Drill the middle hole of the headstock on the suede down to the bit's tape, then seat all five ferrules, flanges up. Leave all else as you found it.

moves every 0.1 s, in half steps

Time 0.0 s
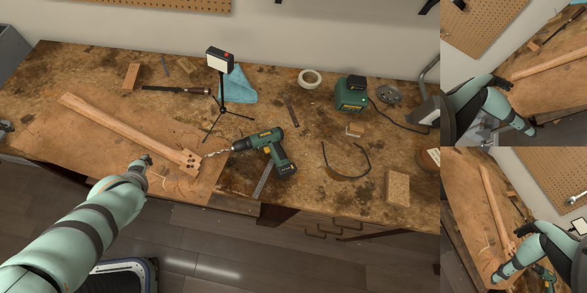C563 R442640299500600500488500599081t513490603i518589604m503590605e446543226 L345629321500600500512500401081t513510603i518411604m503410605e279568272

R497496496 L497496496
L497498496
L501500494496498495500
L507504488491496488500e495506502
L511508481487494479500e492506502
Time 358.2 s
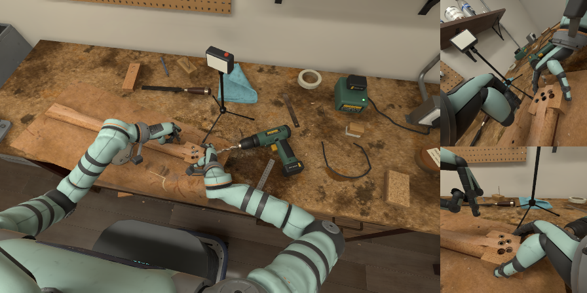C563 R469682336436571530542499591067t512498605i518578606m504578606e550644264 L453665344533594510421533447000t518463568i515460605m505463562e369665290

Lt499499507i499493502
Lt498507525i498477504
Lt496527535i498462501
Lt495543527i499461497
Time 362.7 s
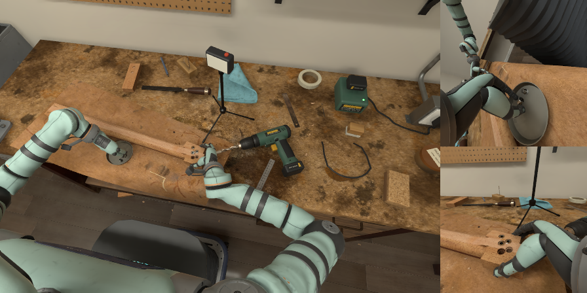C563 R469682336436571530541499591067t513498605i518578606m504578606e550644264 L398683340511598518413501549007t513475604i513447605m505463562e333647288

L501492498
L506490497
L510488494
L507490495
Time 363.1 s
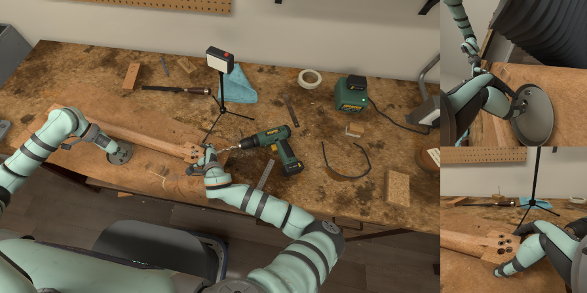C563 R469682336436571530541499591067t513498605i518578606m504578606e550644264 L399682340511598518413501549007t513475604i513447605m505463562e333646288

hold
hold
L499498497
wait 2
L495498497502506501500
L490500497502512501500
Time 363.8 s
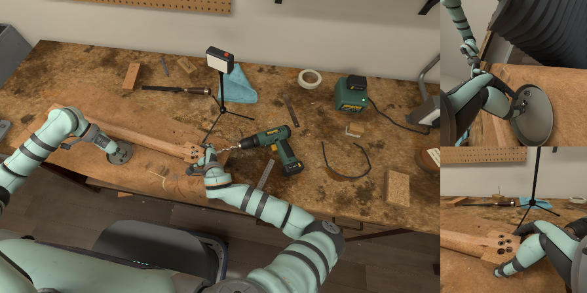C563 R469682336436571530541499591067t513498605i518578606m504578606e550644264 L398682340511598518415500552007t513475604i513447605m505463562e333646288

L495504497500510500500
L499508497
L499508497
L499506497
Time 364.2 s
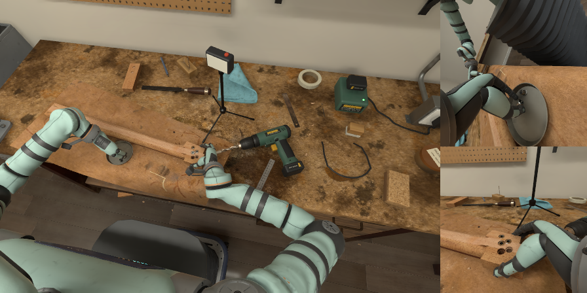C563 R469682336436571530541499591067t513498605i518578606m504578606e550644264 L398684339512598518416500555007t513475604i513447605m505463562e333646289

L501504498
L501500498
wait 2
Lt500497500i500502500
Lt500495500i501504500
hold
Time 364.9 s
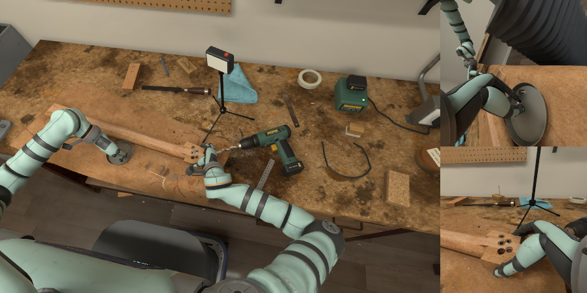C563 R469682336436571530541499591067t513498605i518578606m504578606e550644264 L398685339512598518416500555004t513473604i513448605m505463562e333647288

Lt500495500i501504500
Lt500499500i499500500
Lt500499499i500501499m500500499
Lt500497499i500503499
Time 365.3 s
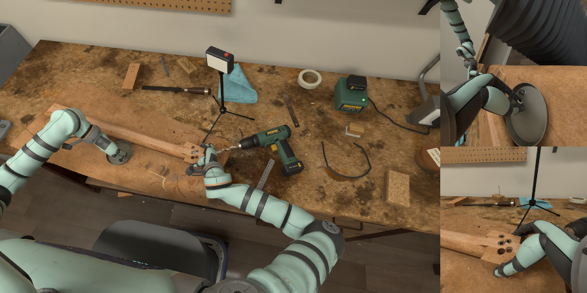C563 R469682336436571530541499591067t513498605i518578606m504578606e550644264 L398685339512598518416500555002t513471605i513450605m505463562e333647288

Lm500500498
hold
hold
hold
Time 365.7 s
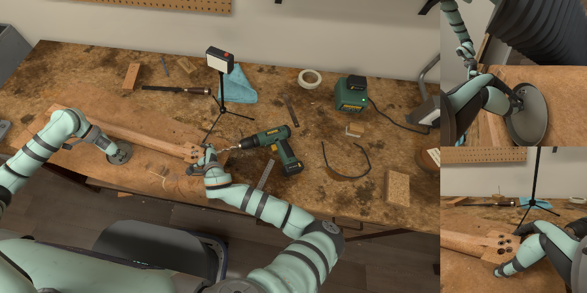C563 R469682336436571530541499591067t513498605i518578606m504578606e550644264 L398685339512598518416500555000t513470604i513451605m505463560e333647288

L501498498
L501500498
L501502498i500501500
L499502497
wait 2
L501500498
L501496498
